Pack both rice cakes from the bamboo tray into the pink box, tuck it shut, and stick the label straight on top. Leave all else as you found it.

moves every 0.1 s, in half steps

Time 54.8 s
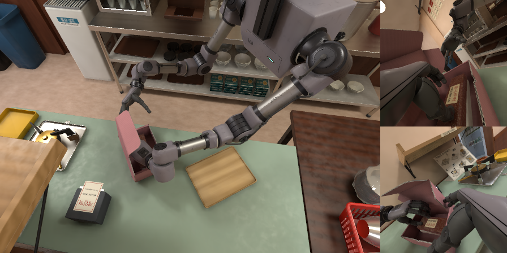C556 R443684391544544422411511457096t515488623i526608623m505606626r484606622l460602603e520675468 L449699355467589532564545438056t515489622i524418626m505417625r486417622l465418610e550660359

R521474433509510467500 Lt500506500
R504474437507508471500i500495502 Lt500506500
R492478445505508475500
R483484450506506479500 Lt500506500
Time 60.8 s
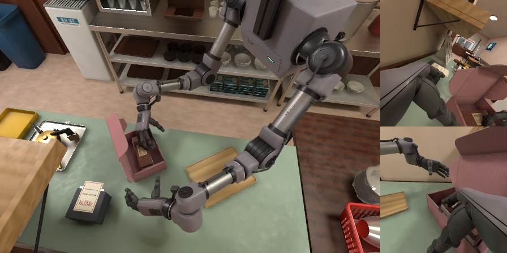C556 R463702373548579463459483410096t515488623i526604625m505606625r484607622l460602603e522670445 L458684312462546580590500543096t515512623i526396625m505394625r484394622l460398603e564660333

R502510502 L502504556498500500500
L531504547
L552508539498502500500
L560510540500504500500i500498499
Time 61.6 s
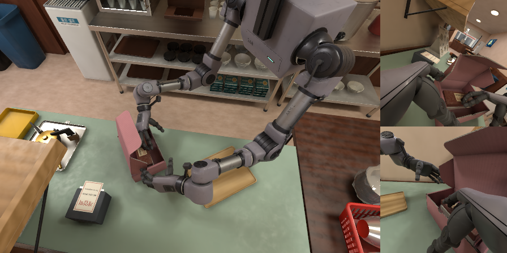C556 R463703372547580462459482411096t515488623i526604625m505606625r484607621l460602603e522671445 L470685333465545582590492542096t515512623i526394624m505394625r484394622l460398603e577673348

L470476561522492476500
Rr500497501 L459474550520490476500i500502501
L451476535516492478500
L448480525514492480500
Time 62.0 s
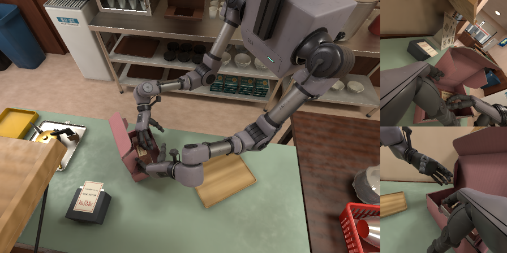C556 R463703372547580462459482411096t515488623i526604625m505606625r484607622l460602603e522671445 L463680343467539586584471546096t515512623i526393624m505394625r484394622l460398603e567672357

L449484513512494483500i500502501
L450488507510494485500
Rr500496501 L450492501507496489500
L456498499505496493500
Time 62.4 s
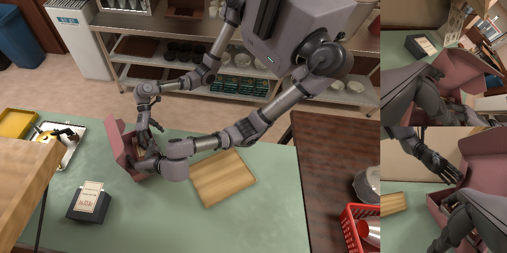C556 R463703372547580462459482411096t515488623i526604625m505606625r484608621l460602603e522671445 L452678345467536587578458547096t515512623i526397625m505394625r484394622l460398603e557665358

L464500498i500497499
Rr500495501 L476502497500498498500
L488502497i500496499
L500502500i500496499
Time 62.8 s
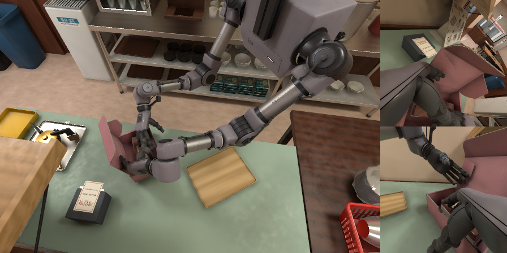C556 R463703372547580462459482411096t515488623i526604625m505606625r484608621l460602603e522671445 L447678344466536587576456547096t515512623i526397625m505395626r484394622l460398603e552662357

L518502502498502502500i500496498m500499499
Rr501494502 L538502502495504507500t500494502i500501500m500501500r500502500l500501501
R504506504 L564506493490508515500t500490502i500505501m500505500r500505500l501504502
R505504506 L581512484484512524500t500488501i499508501m500508500r501508500l501506503
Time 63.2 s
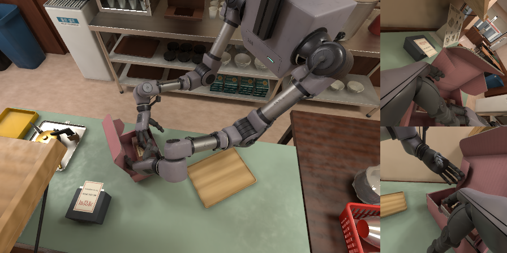C556 R463703372547580462459482411096t515488623i526604625m505606625r484607621l460602603e522671445 L454678344467538586580463547095t515507624i526398625m505396625r484396622l461400604e559667358

R507490507 L580518462477516531500t500489500i499510500m500510500r501509500l502507503
R509474513502500500500 L569514445473520535500t500491499i499510500m500511500r501510500l501506503
R510452523501496512500r500498501 L549486433473528531500t500491500i499510500m500511500r501511500l501506502
R512440537499490528500r500503499 L529452431472532521500t500495500i500505500m500511500r501511500l501507502
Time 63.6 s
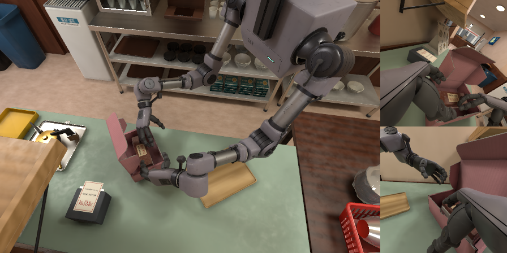C556 R465698375545581463460482410096t515488623i526604625m505606625r484602623l460602603e524672446 L469680334470546584592490539068t515494624i524411626m505409625r485409622l462408608e573671347

R499444552499486544500r500504499 L500416442473536513500t500495500i500504500m500505500r500504500l502508502
R483462566498482555500 L478398458476536504500i500504500m500505500r500504500l501507501
R452482577496478563500 L449386471480534500500t500496500i500502500m500501500r500503500
R425500576496478563500 L428394483482530498500t501484498i499508499m500504499
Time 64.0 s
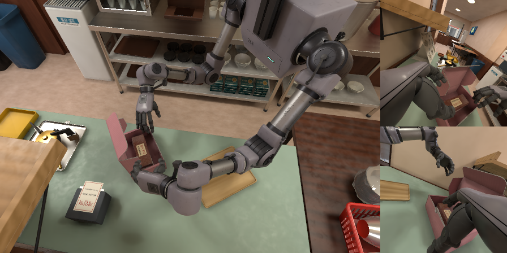C556 R460690388516592465481468407096t515488623i526604625m505606625r484606622l460602603e526675455 L466661324488559580599500515057t515489624i524416626m505416625r486416622l464417610e560657333

R409514572496480559500 L416406503484526500500t500499500i500501500m500501500
R408522560498482555500 L414420523486520499500t500504500
R421526534498488538500 L419446549492512499500
R435528509498492524500 L423466568
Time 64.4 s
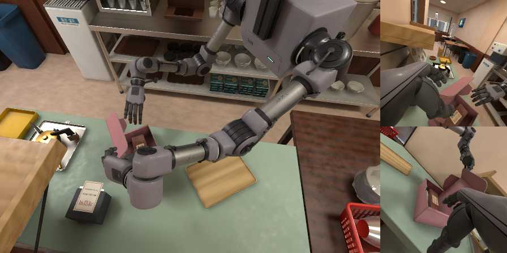C556 R440694400486592464506464407096t515488623i526604625m505606625r484606622l460602603e517673468 L448644328500566575600500500055t515488624i524418626m505417625r486417622l464417609e538633335

R455522493499496512500 L436488579498500500500t500501500
R474516487 L450498580
R491508491 L469506566
R498504496 L481508546
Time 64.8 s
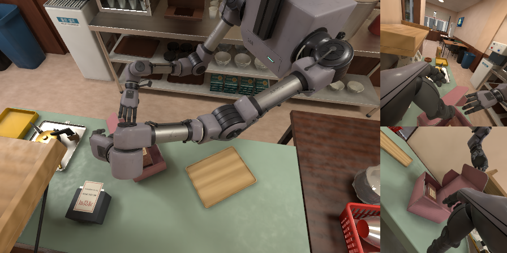C556 R434697398482591463510464407096t515488623i526604625m505606625r484606622l460602603e512671465 L437643344500566575600500499056t515489624i524418626m505417625r486417622l464417609e531629345

L492506523
hold
hold
hold
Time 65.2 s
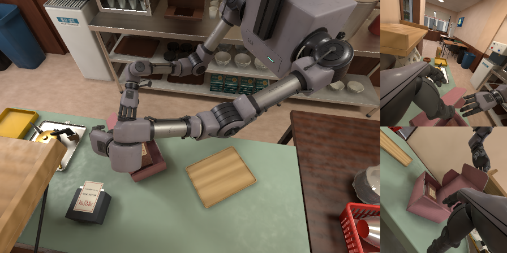C556 R434697398481591463509464407096t515488623i526604625m505606625r484606622l460602603e512671465 L436643347500567575600500500056t515489624i524418626m505417625r486417622l464417609e531630347

L500502500
hold
hold
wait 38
R502506500 L492506497
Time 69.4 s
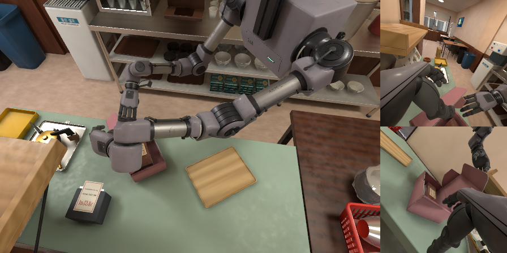C556 R434697398482591463509464407096t515488623i526604625m505606625r484606622l460602603e512671465 L436644347500567575600500500056t515489624i524418626m505417625r486417622l464417609e531630347

R502512500 L485516495
R504522500500502500500 L479526494
R506528501 L479534494
R506528501 L496536502498500500500
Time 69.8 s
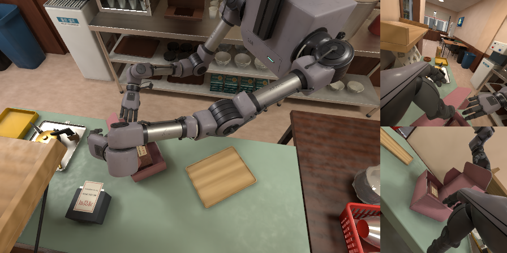C556 R434701398481591463509464407096t515488623i526604625m505606625r484606622l460602603e514671465 L433649346500566575600500500056t515489624i524418626m505417625r486417622l464417609e529624345

R504520502 L517534510
R504516504 L536534520
R504516502 L549536523
Ri500498501 L553542523
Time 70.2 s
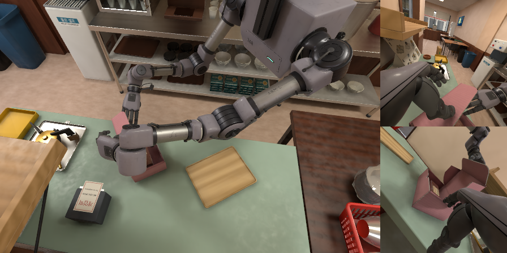C556 R434703399481590462509463408096t515488623i526608623m505606625r484606622l460602603e514672466 L438655349500567574600500500056t516488624i524418626m505417625r486417622l464417609e534638349

Ri500497501 L549550523
Ri500496502 L538556518
Ri499494502 L525560511t499501500
Ri499493503 L517560508500502502500t498501500
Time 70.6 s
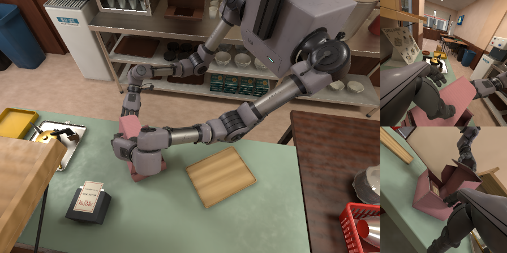C556 R434703398481590461508462408096t515488623i526610623m505606625r484606622l460602603e514672466 L446665352500567574600500500056t516488624i524418626m505417625r486417622l464417609e541650354

Ri499493503 L517558506499502506500
L525556511493500515500
L532550515487500526500t497499500
R506512501i499494502 L538548518482500536500t496499500
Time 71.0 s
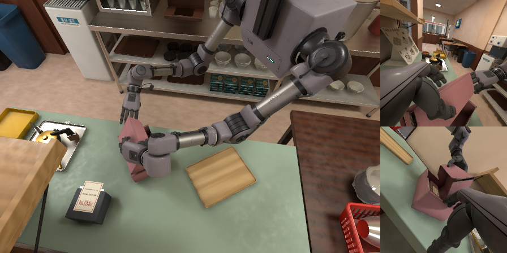C556 R434703398481590461509462408096t515488623i526607624m505606625r484606622l460602603e514672466 L450677355493570571599510499058t517491624i524418626m505417625r486417622l464417609e548659358

Ri499494502 L536542514482500540500t496498500
Ri499493502 L529536511483500534500t496497500
L519526508488500523500t496497500
L510514503493500513500t499496500i500502500m500501500l501503500
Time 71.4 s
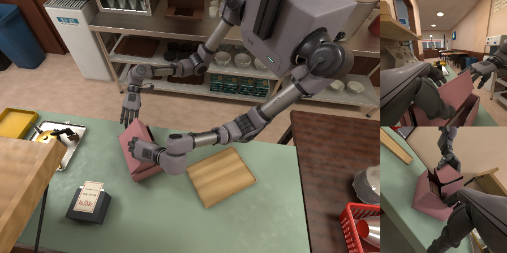C556 R435703398481590461508462408096t515488623i526605624m505606625r484606622l460602603e514672466 L455684357476574562594533497058t515490624i524418626m505417625r486417622l464417609e559668365

Lt500492500i500504500m500503500r500501500l501505500
L502504500t501488499i500506499m500504499r500502500
Lt500490499
Lt500492500m500504500r500501500l500502500
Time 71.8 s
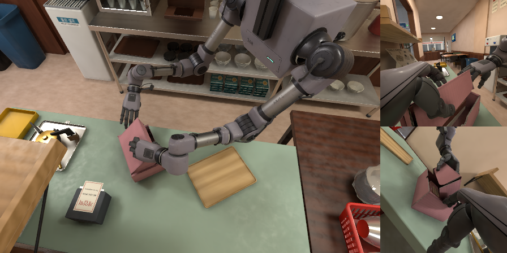C556 R434703398481590461508462408096t515488623i526605625m505606625r484606622l460602603e514672466 L456685357474574562594535497052t516486624i524420625m505417625r486418622l465422609e560669365

Lt499496500i500502500m500503500
Lt499498500i500501500m500502500
Lt499499500i500500501
Lt499500499
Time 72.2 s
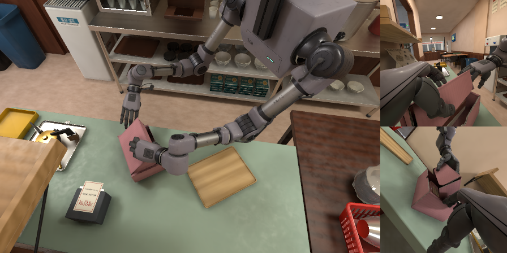C556 R435703398481590461508462408096t515488623i526605625m505606625r484606622l460602603e514672466 L456685357474574562594535497053t516487625i524419625m505417625r486418622l466423609e560669365

Lt499500500
Ri500496501
Lt498499500i500500499m500501500
Ri500497501
Ri500497500
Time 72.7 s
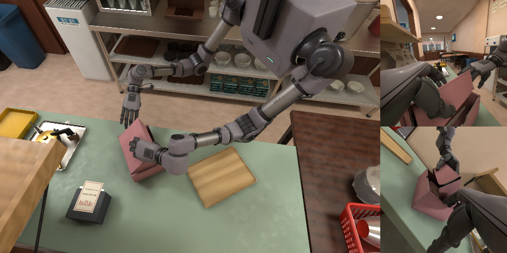C556 R434703398481590461508462408096t515488623i526606624m505606625r484606622l460602603e514672466 L456685357474574562594535497056t517489625i524419625m505417625r486418622l466424609e560669365

Ri500498500
Ri500498500
Lt498499500
Ri500499500
Ri500499500
Ri500499500
Ri500499500
Ri500499500
Ri500499500
Ri500499500
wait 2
Ri500499500
hold
Ri500500499
hold
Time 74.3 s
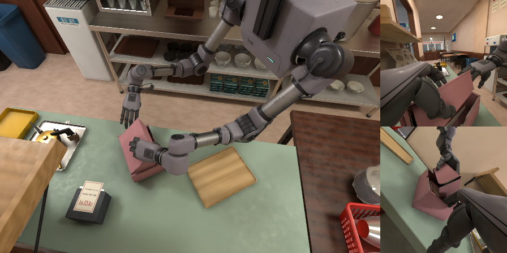C556 R435703398481590461508462408096t515488623i526608623m505606625r484606622l460602603e514672466 L456685357474574562594535497056t517489625i524419625m505418625r486418622l466424609e560669365

hold
hold
hold
Ri500499500
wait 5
Ri500498500
hold
hold
hold
L502506502499500506500
